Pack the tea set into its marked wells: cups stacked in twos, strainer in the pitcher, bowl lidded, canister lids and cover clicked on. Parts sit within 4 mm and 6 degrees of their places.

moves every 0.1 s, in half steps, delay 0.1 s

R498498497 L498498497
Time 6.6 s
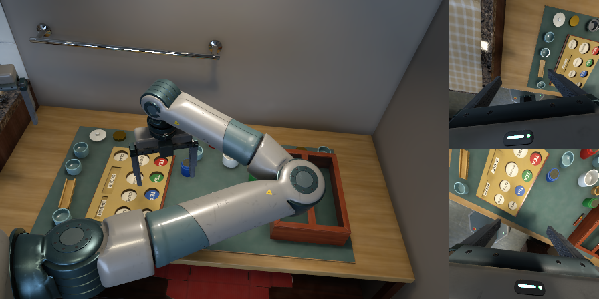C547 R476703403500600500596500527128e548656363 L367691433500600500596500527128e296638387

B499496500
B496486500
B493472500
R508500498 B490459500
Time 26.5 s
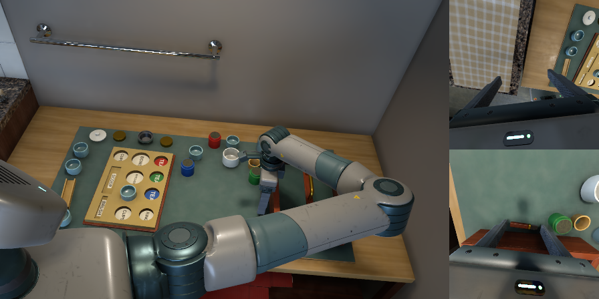C547 R549753424500600500512500599092e594660356 L331691427500600500596500527128e292644353

R499506498500500500460
R498500497500500500460
R498498497500500500460
R498498497500500500490
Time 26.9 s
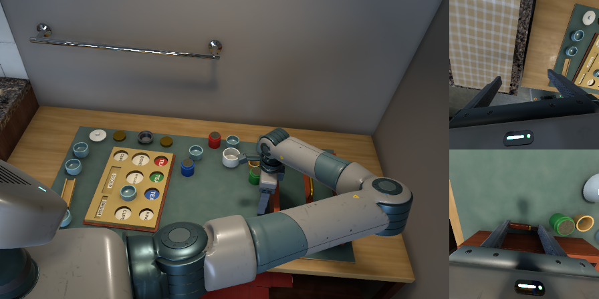C547 R549754424500600500513500599079e594661357 L331691426500600500596500527128e292644353

R499498498500500500490
R499498498500500500490
R499496498
R499490498
R495480499500496500500
R476468495502482499500
R451462492500464500500
R414460488500438500500
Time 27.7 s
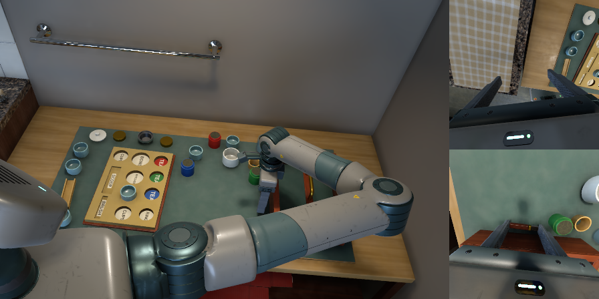C547 R548752424500600500510500600079e594660357 L331691427500600500596500527128e292644353

R382462486500416500500e477510563
R357466482500398500500e466512580
R346468480500388500500
R341470478500384500500
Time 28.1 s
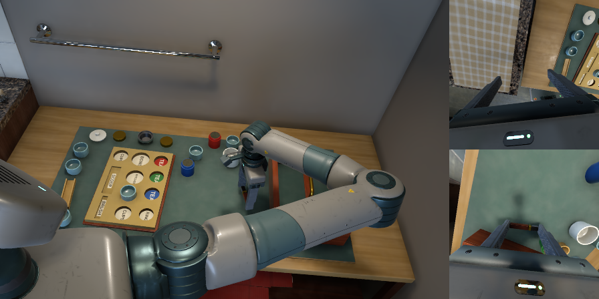C547 R532746422501600500470500595079e591661364 L331691426500600500596500527128e292644353

R338472478498382501500
R337474480498382501500
R337476480498382501500e406514628
R336478479498382501500
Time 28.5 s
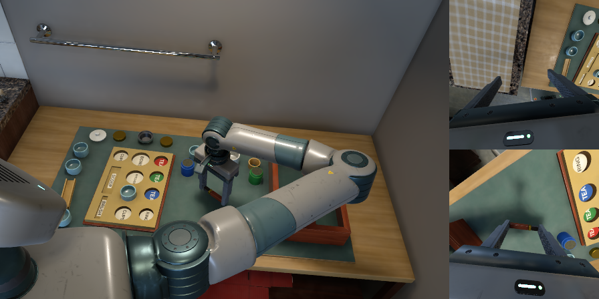C547 R506742419501600500418501557079e581665381 L331691426500600500596500527128e292644353

R338480478498380501500
R338482478498380501500
R338484478501380502500
R338486478501382502500e348506604
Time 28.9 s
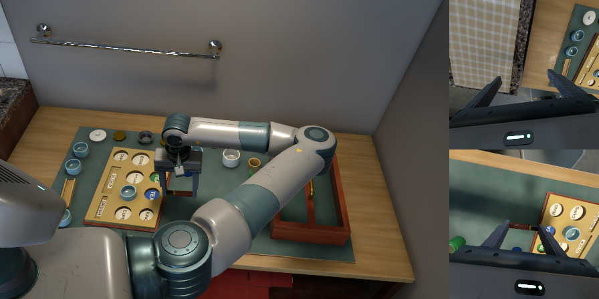C547 R480739417501600500400501495079e563667402 L330691427500600500596500527128e292644353

R336488479499382503500e342502594
R337492480498382501500e334496585
R339496479498382501500
R346502480501386502500
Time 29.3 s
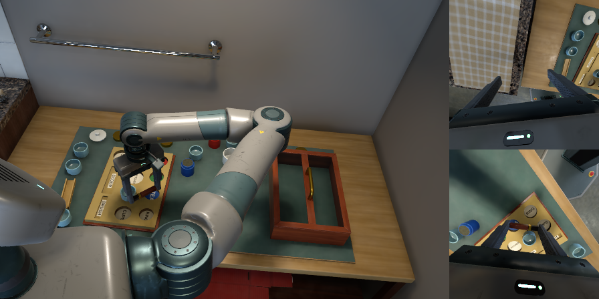C547 R454737414501600500425500434079e538667418 L330691426500600500596500527128e292644353

R358508480501394502500
R383514483501414502500
R416520487499436503500
R451526492499462503500
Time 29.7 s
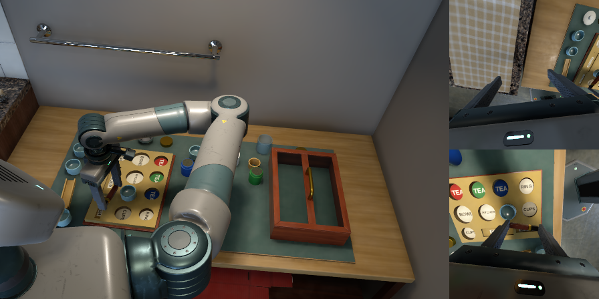C547 R431739411501600500474500403079e513668426 L330691426500600500596500527128e292644353

R478530494
R493530497
R499528498
R502522499
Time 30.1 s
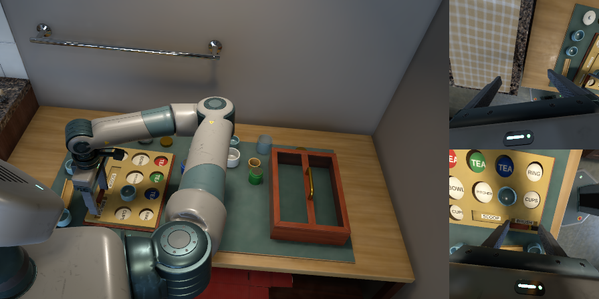C547 R424743410500600500491500400079e507671427 L330691426500600500596500527128e292644353

R502516499
R502510499
hold
hold
